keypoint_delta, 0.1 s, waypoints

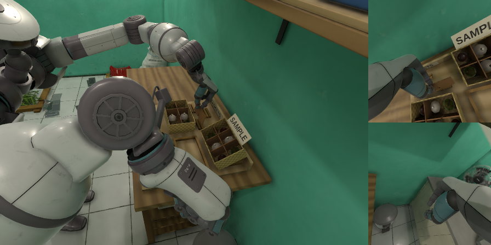R 41 375 155, 0 100 0, 89 0 -46, 4, tips 21 40 153, 24 76 154, 9 54 93. L 103 535 712, -21 98 -4, -88 -21 -43, 0, tips 21 -47 153, 25 -68 155, 9 -55 88. Base. Camera 649, 4 67 74, 100 -6 0

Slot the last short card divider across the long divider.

R501500500t500500500i500500500m500500500 L467476499521503487514501498t500500500i500502500m500500500 B500500500
